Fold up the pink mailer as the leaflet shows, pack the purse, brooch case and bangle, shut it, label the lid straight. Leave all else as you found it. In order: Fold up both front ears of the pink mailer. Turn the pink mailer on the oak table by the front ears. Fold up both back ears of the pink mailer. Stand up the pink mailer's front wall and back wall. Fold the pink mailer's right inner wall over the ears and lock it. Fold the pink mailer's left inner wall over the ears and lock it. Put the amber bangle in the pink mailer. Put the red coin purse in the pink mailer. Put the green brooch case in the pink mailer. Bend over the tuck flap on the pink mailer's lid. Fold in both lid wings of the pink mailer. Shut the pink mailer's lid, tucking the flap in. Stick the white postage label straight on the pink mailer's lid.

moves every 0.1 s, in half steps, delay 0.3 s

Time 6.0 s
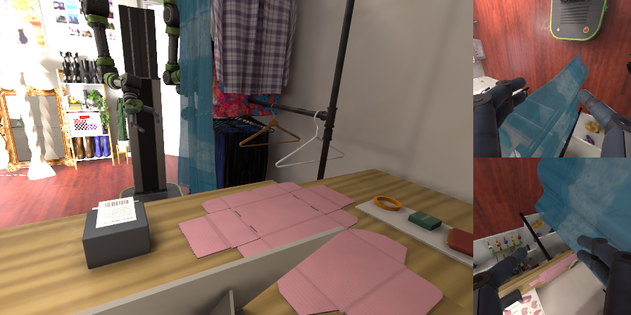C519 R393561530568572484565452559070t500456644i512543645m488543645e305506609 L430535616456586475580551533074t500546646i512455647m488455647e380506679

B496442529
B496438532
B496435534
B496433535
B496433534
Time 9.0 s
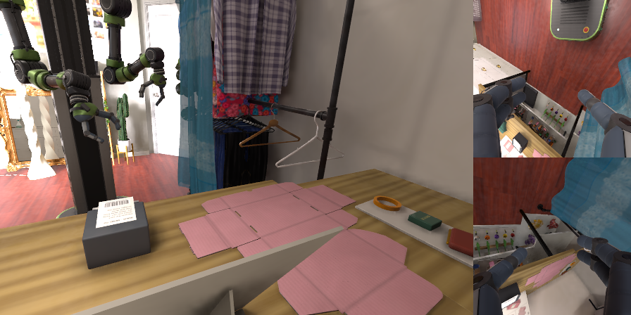C519 R373561477570571506544451576070t500456644i512543645m488543645e263506528 L381534571466586463566550556074t500546646i512455647m488455647e313506617

B561486500
B562485500
B563484500
B564484500
B564485500
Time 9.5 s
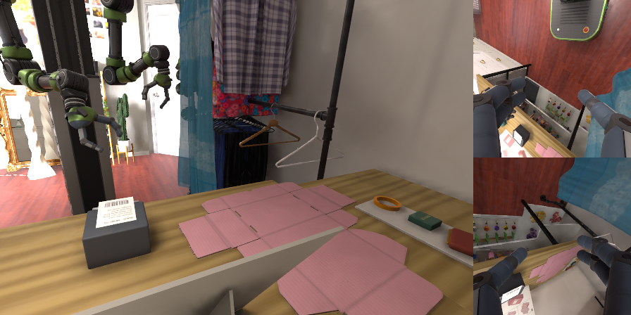C519 R388561448570571506544451576070t500456644i512543645m488543645e278506500 L397534542466586463566550556074t500546646i512455647m488455647e328506589

B564485500
B565485500
B564484500
B563485500
B562485500
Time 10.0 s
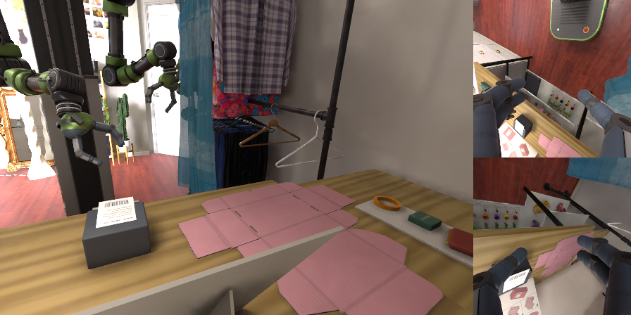C519 R405561417570571506544451576070t500456644i512543645m488543645e295506469 L414534511466586463566550556074t500546646i512455647m488455647e345506558

B561486500
B559486501
B556487500
B554487500
B552487500
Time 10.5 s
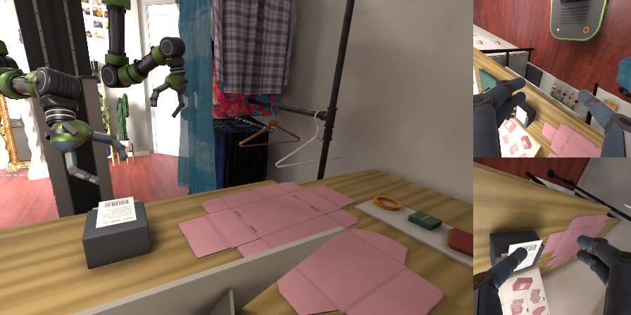C519 R422561386570571506544451575070t500456644i512543645m488543645e312506438 L430534480466586463566550556074t500546646i512455647m488455647e362506527

B549488500
B545489500
B542490500
B539491500
B535492500
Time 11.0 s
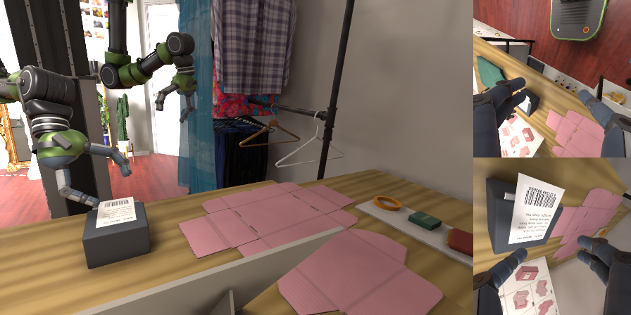C519 R436561361570572506544451576070t500456644i512543645m488543645e326506412 L444534455466586463566550556074t500546646i512455647m488455647e376506501

B530493500
B526493500
B522494500
B518496500
B514497500
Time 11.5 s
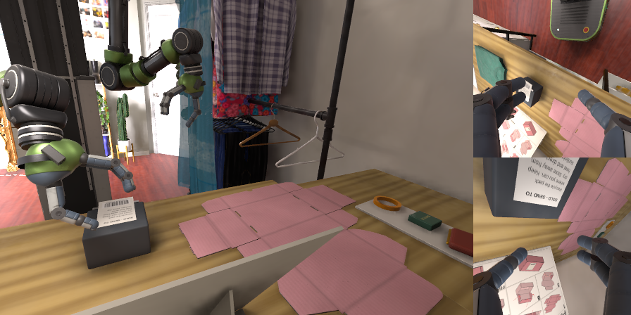C519 R445561344570572506544451576070t500456644i512543645m488543645e336506394 L454535437466586463566550556074t500546646i512455647m488455647e386506483

B509498500
B504499500
B505502503
B513508510
B525516518
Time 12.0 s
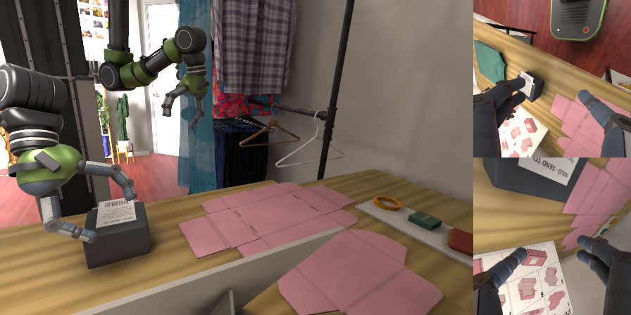C519 R449561337570572506544451575070t500456644i512543645m488543645e340506386 L457535430466586463566550556074t500546646i512455647m488455647e390506475

B537523525
B545528531
B550531535
B552533536
B550532535
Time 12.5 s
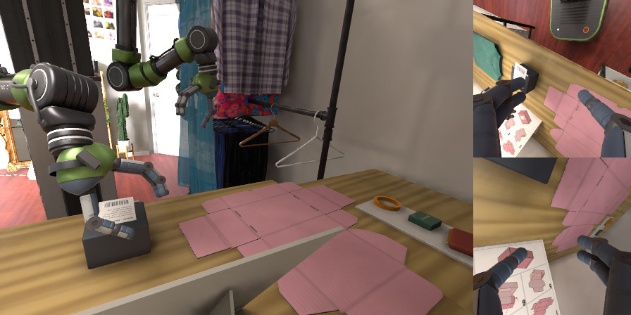C519 R467560339570571510539451578070t500456644i512543645m488543645e354506382 L470534433469587461563550560074t500546646i512455647m488455647e400506473

B545528533
B537523528
B527517520
B516510511
hold
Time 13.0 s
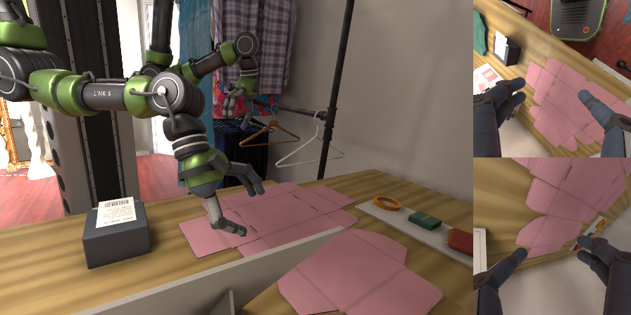C519 R512561347567572519529451582070t500456644i512543645m488543645e393506375 L503535441473586457554550568074t500546646i512455647m488455647e426506472

hold
hold
hold
hold
hold
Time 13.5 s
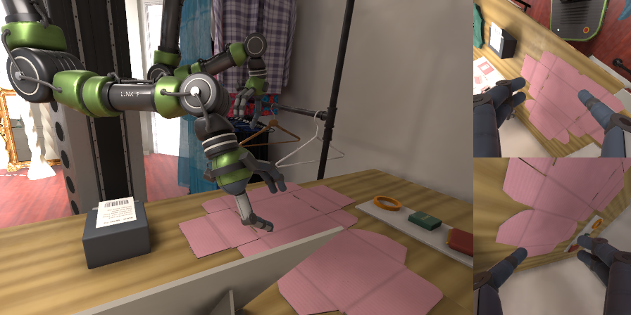C519 R520561350567571521526451583070t500456644i512543645m488543645e404506374 L508534443475586457552550569074t500546646i512455647m488455647e433506472

hold
hold
hold
hold
hold
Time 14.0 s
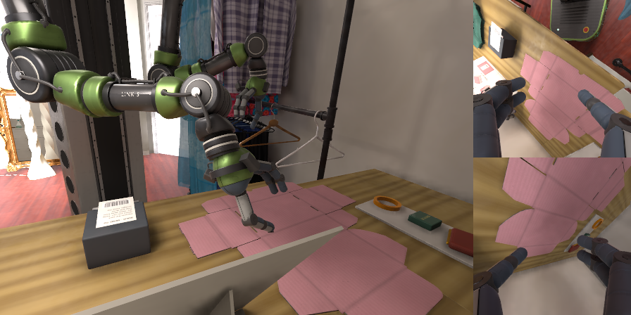C519 R521561350567572521527451583070t500456644i512543645m488543645e405506374 L509535443474586457552550569074t500546646i512455647m488455647e434506472

hold
hold
R498502500 L498502500
R498512500e500514500 L498512500e500514500
R496526502e500528500 L496526500e500528500
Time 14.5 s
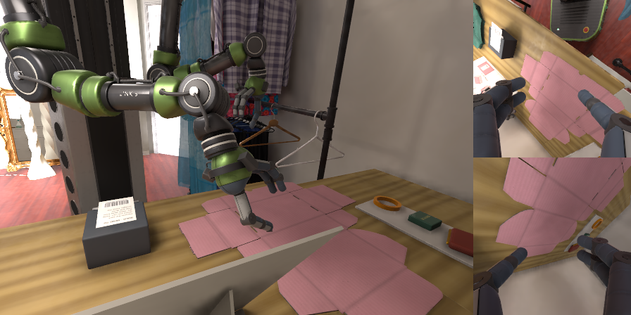C519 R521561350567571521526451583070t500456644i512543645m488543645e405506374 L509534443475586457552550569074t500546646i512455647m488455647e434506472

R496536502e500540500 L496536500e502540500
R498532500e500536500 L498532500e502536500
hold
hold
L498502502
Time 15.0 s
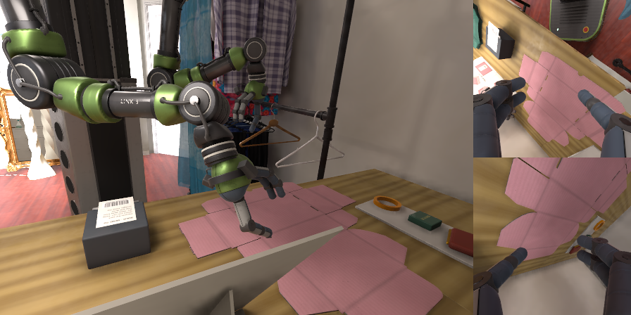C519 R521565350567572521526451583070t500456644i512543645m488543645e405509374 L509539443475586457552550569074t500546646i512455647m488455647e434509472

hold
hold
hold
R498508498t500502497i500498497m500498497 L519528473508512496500
R500516494t500511485i500489485m500489485 L542556446518524489500
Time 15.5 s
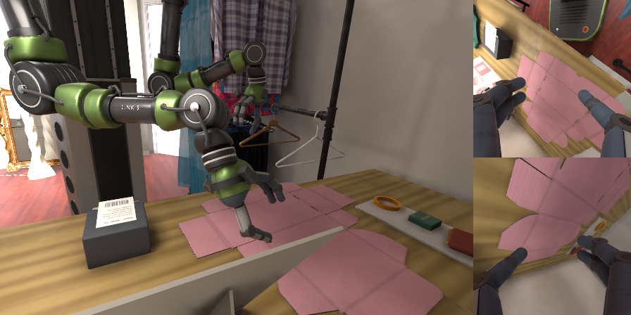C519 R521567350567571521526451583070t500456644i512543645m488543645e405512374 L509540443475586457552550569074t500546646i512455647m488455647e434512472

R500524492t500512486i500488486m500488486 L559580423525536485500
R500526490500502500500t500511489i500490489m500490489 L568590417529542481500
R500528490t500511496i500491496m500491496 L572592415531544481500
R498526490t500504497i500498498m500498498 L574592417531544479500
R498526490t500503500i500497500m500497500 L576588414529544481500
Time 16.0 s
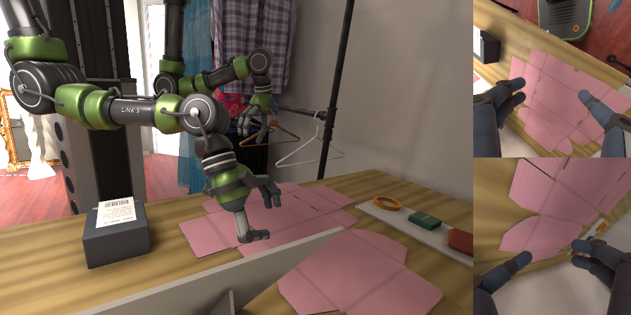C519 R521569349567572521526451583048t500467632i512531632m488531632e405512374 L515549436474591468563541566074t500546646i512455647m488455647e440513473

R498524490500502500500t500504498i500497499m500497499 L578584414527542481500
R498526490t500510496i500493498m500493498 L578582412525540481500
R499526488t500501500i500499500m500499500 L578584412525538481500
R499528488t500505499i500496500m500496500 L572592419525540481500
R500524490t500497503i500501502m500501502 L561594429525540481500
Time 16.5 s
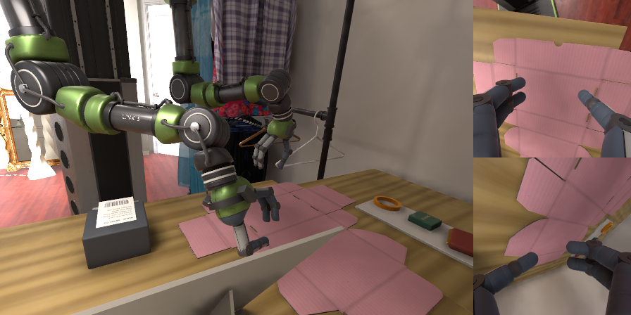C519 R521575347567572520527451583033t500475628i512525630m488525630e406512373 L531567420480598495584520550074t500546646i512455647m488455647e456514466

R498518494i500500501m500500501 L540572452519532487500
hold
L506516492
hold
L500500500
